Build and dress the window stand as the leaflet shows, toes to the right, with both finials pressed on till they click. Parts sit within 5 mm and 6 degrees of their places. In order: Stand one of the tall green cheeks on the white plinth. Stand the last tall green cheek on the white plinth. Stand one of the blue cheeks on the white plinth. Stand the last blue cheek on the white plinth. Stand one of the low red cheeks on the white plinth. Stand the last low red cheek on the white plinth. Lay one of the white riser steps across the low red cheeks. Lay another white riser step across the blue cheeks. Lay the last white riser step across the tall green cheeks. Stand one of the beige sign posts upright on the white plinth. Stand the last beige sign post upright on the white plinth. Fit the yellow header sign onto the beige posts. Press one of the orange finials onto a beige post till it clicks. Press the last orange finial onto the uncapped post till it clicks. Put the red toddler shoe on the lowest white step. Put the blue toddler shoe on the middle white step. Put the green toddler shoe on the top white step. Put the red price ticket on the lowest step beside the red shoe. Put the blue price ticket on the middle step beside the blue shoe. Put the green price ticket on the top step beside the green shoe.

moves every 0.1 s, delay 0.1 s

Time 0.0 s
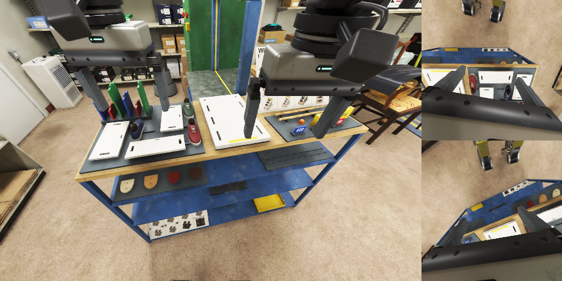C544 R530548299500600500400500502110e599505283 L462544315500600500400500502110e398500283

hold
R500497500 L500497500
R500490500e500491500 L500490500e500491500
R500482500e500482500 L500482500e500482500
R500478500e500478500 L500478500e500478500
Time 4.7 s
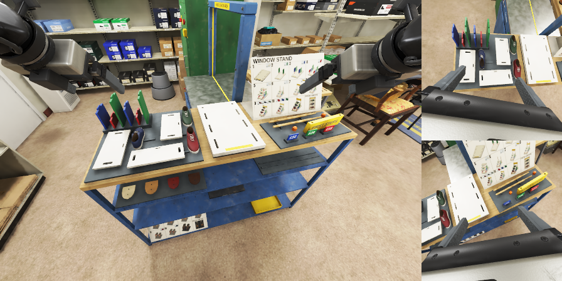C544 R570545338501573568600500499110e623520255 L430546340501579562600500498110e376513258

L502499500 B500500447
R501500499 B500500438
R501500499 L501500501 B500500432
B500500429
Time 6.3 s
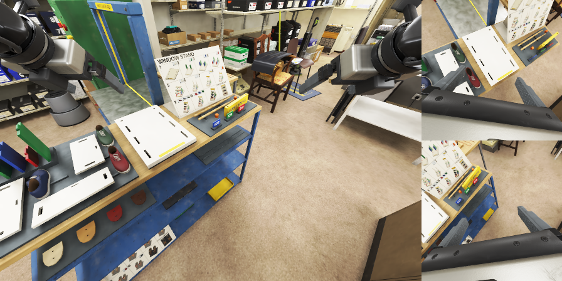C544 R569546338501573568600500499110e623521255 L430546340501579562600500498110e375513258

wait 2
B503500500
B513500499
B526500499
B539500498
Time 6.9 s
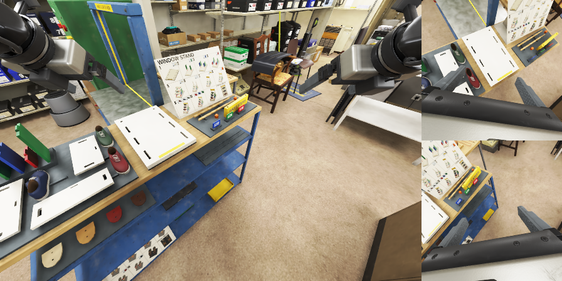C544 R569545338501573569600500499110e623521257 L430546340501578562600500498110e376513261

B549500498
B556500497
B560500497
B561500497
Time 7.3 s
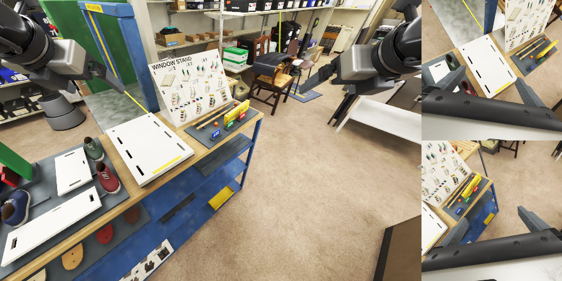C544 R569545338501573568600500499110e623521258 L430546340501579562600500498110e376513262

B558500497
B552500497
B543499498
B531499499
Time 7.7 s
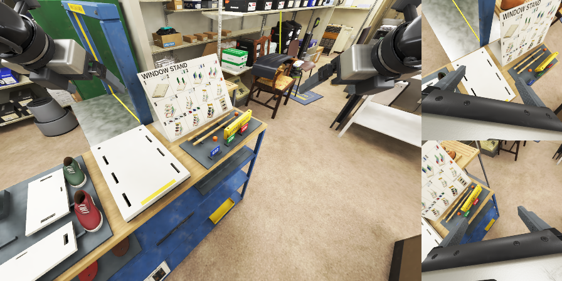C544 R569546338501573568600500499110e623520256 L430546340501579562600500498110e376513260

B518500499
B506501501
B500500511
B499500526
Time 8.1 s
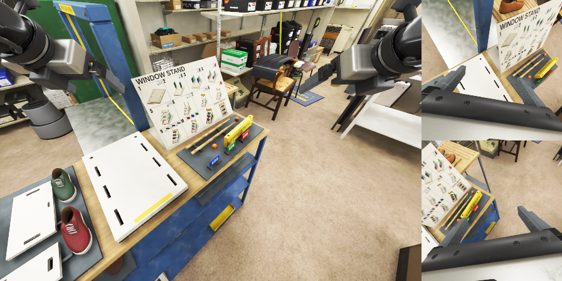C544 R569546338501573568600500499110e623520255 L430546340501579562600500498110e375512257

R499500501 L499500500 B500500542
B501500555
B501500563
L499500499 B500500567
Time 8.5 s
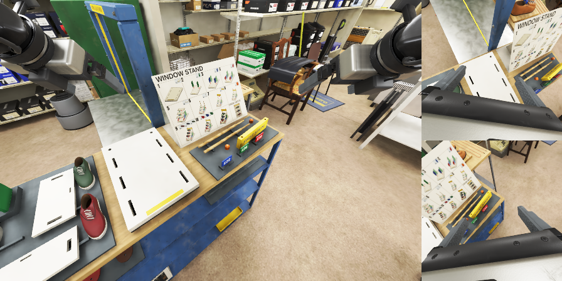C544 R569546338501573568600500499110e622520258 L429546340501579562600500498110e374513255

R500500500 B500500567
B500500562
B500500553
B500500542
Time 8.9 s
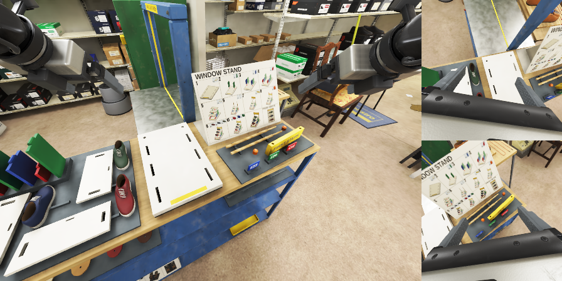C544 R569546338501573568600500499110e622520257 L429546340501579562600500498110e375513256

R501500499 L502499500 B500500527
R501500499 B500500511
R502500499 L502500501
hold
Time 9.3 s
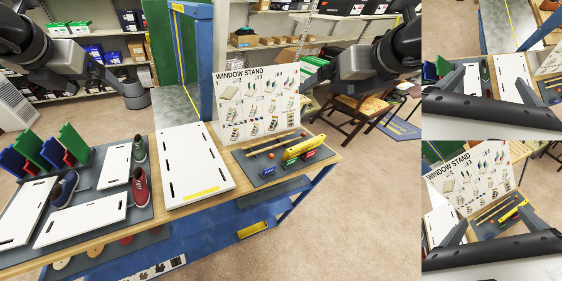C544 R569546338501573568600500499110e623521254 L430546340501579562600500498110e376513258

hold
hold
L491504500498498499460
L481510501496496499460
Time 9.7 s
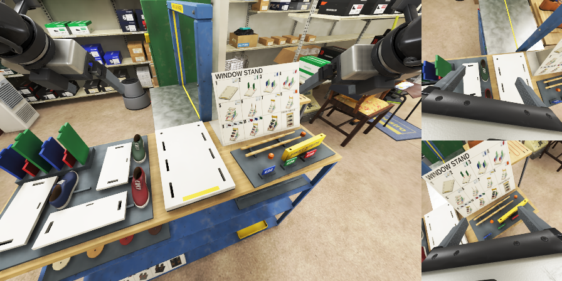C544 R569546338501573568600500499110e623521254 L429546340501579562600500498110e375513258

L469517501494493498460
L459521501492491497460
L454524500491490497460
L453526500492490498500
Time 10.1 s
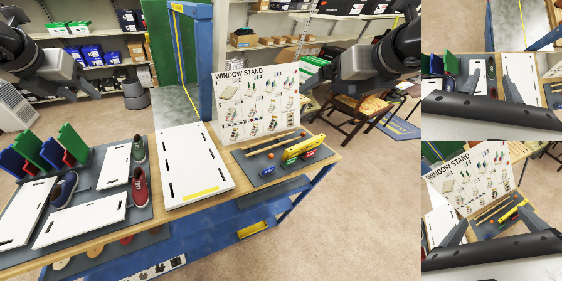C544 R569546338501573568600500499110e623521254 L414554340498585553599497510025e372520254

L452528500492490499500
L451529500491491499500e498507496
L452530500491491500500
L456527501493492501500
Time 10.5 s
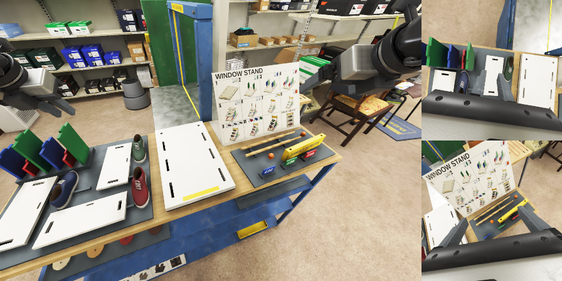C544 R569546338501573568600500499110e623521254 L393566341493591540597497524025e371524252

L466523501494494501500
L477518501496496501500
L488512502
L496507502
